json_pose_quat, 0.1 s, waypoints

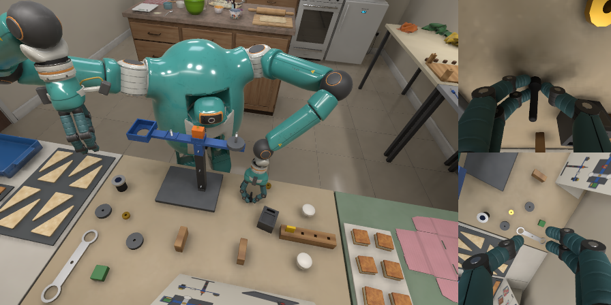R 335 -351 428, 21 0 -98, 98 0 21, 30, tips 0 -24 145, 12 23 146, -12 23 147. L 379 85 19, 19 -18 -97, 64 77 -2, 11, tips 0 17 146, 12 -14 146, -12 -8 147. Base. Camera 796 -199 805, -63 27 -73, 35 93 4
{"right": {"position": [0.335, -0.351, 0.428], "rotation": [0.075, 0.702, 0.704, 0.075], "gripper": 0.030, "thumb": [0.000, -0.024, 0.145], "index": [0.012, 0.023, 0.146], "middle": [-0.012, 0.023, 0.147]}, "left": {"position": [0.379, 0.085, 0.019], "rotation": [0.119, 0.336, 0.933, -0.052], "gripper": 0.011, "thumb": [0.000, 0.017, 0.146], "index": [0.012, -0.014, 0.146], "middle": [-0.012, -0.008, 0.147]}, "base": [0.000, 0.000, 0.000]}

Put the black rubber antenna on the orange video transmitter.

{"right": {"position": [0.336, -0.350, 0.427], "rotation": [0.075, 0.705, 0.702, 0.076], "middle": [-0.012, 0.022, 0.147]}, "left": {"position": [0.379, 0.087, 0.016], "rotation": [0.116, 0.334, 0.934, -0.051], "gripper": 0.000, "thumb": [0.000, 0.006, 0.142], "index": [0.012, -0.009, 0.145], "middle": [-0.012, -0.003, 0.144]}, "base": [0.000, 0.000, 0.001]}
